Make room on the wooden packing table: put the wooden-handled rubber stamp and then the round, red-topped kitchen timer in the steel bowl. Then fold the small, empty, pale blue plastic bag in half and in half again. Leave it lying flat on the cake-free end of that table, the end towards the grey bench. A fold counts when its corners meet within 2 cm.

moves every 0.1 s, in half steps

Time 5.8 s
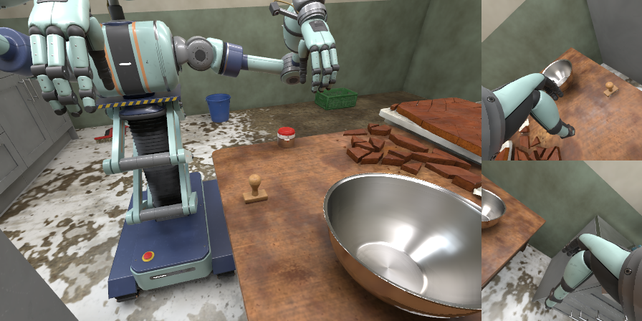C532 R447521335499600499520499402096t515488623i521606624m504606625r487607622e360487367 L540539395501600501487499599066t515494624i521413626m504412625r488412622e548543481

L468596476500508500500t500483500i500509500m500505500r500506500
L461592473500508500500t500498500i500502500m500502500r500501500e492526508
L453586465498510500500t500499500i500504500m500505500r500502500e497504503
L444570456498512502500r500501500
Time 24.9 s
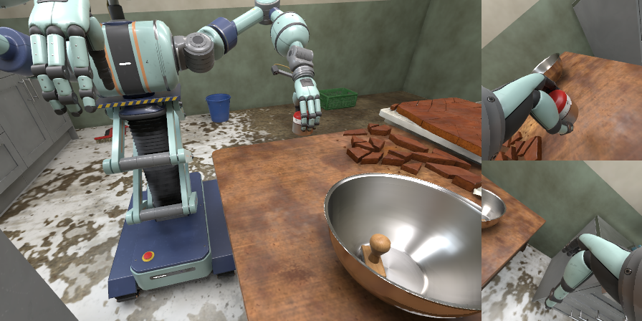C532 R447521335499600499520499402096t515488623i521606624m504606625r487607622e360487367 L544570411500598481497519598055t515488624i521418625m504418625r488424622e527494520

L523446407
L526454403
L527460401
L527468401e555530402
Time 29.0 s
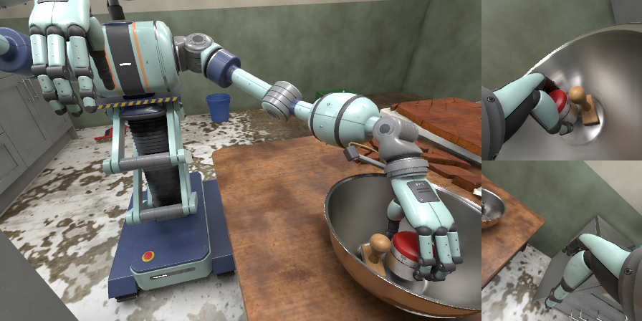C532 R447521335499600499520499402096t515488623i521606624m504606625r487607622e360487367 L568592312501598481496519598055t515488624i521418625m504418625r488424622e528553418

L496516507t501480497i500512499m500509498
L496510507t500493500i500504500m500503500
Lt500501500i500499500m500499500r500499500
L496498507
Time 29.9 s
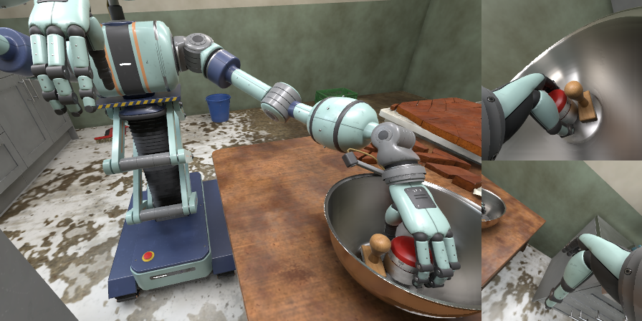C532 R447521335499600499520499402096t515488623i521606624m504606625r487607622e360487367 L568595313501598481496519598068t515495624i521411625m504412626r488417622e527553417

Lt500504500i500497500m500497500
Lt500501500i500501500
Lt500499500m500501500
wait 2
L496476507
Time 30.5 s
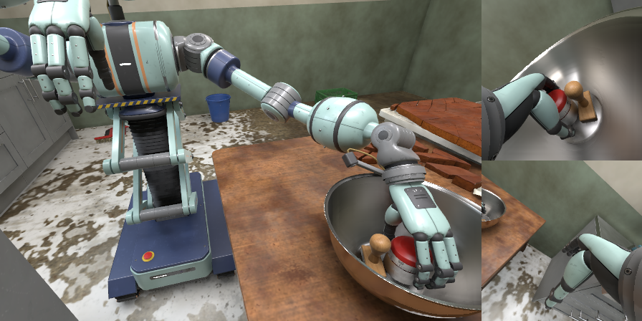C532 R447521335499600499520499402096t515488623i521606624m504606625r487607622e360487367 L568595313501598481496519598070t515496624i521411625m504410626r488411622e527553417

L496454507
L496424507
L496404507
L497392512
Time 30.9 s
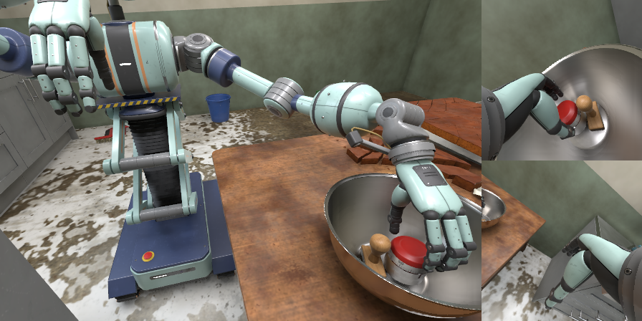C532 R447521335499600499520499402096t515488623i521606624m504606625r487607622e360487367 L568581313501598481496519598070t515496624i521411625m504411626r488411622e529549418

L500398518t500501500i500498500m500499500r500498500
L502420527502492500500t500505500i500495500m500495500r500495500
L503444533504486499500t500508500i500492500m500492500r500491500e510482510
L502466544507476497500t500510500i500491500m500489500r500490500e515498524
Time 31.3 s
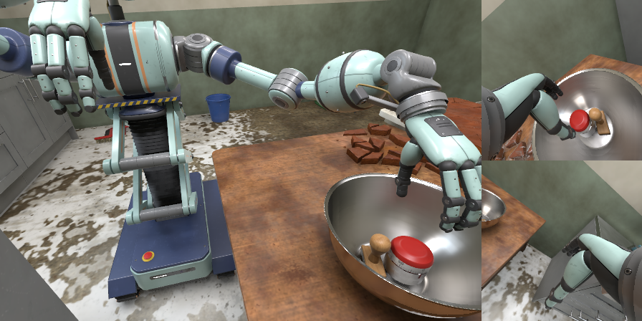C532 R447521335499600499520499402096t515488623i521606624m504606625r487607622e360487367 L568564317503598482491518598079t515500624i521406625m504406626r488406622e534544422

L503478550509468498500t500511499i500492500m500489500r500491500e515504526
L504488556509464498500t500508499i500494500m500491500r500492500
L505494561509464498500t500505499i500494499r500494500
L506496563509464498500
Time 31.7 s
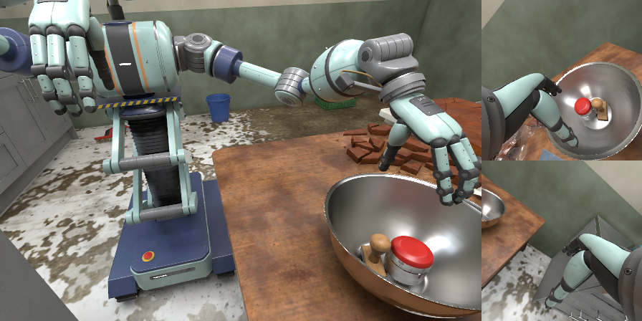C532 R447521335499600499520499402096t515488623i521606624m504606625r487607622e360487367 L569561329508599490467512594096t515512623i521396625m504394626r487394622e539546432

L506498565509464498500
L505498567511464496500
L505498567511464496500
L506498565511466498500
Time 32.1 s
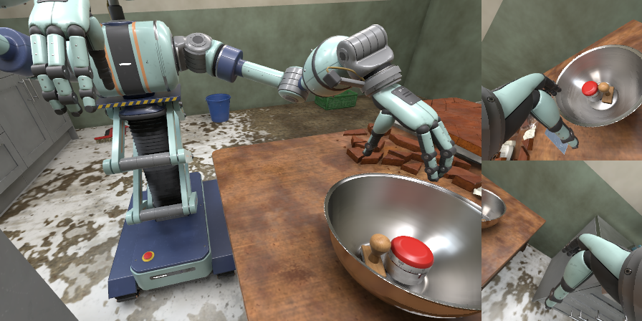C532 R447521335499600499520499402096t515488623i521606624m504606625r487607622e360487367 L571561342512599500444507582096t515512623i521394624m504394626r487393622e542547440

L506500565509464498500
L506500565509464498500
L506500565511464496500
L506502563511464496500
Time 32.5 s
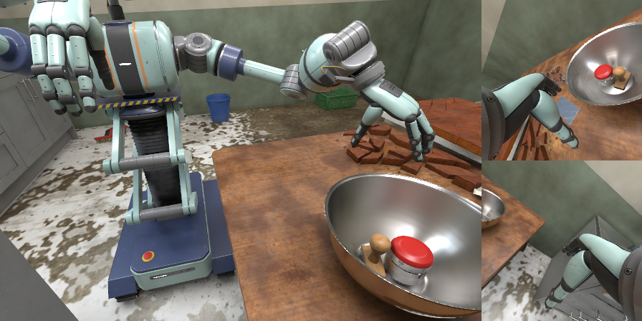C532 R447521335499600499520499402096t515488623i521606624m504606625r487607622e360487367 L572561356513599510424504565096t515512623i521394624m504394626r487393622e544546446

L505508557511466498500
L505522548509474498500
L504540538506482499500
L503568523
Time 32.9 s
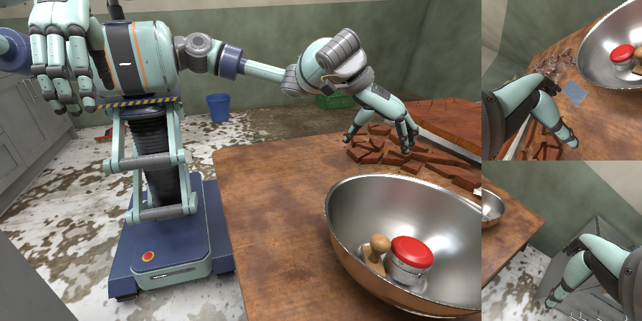C532 R447521335499600499520499402096t515488623i521606624m504606625r487607622e360487367 L573566366512598518413502549096t515512623i521394624m504394626r487393622e545547450

L500584510500498500500e494526507
L499576504
L501550504
L499526504
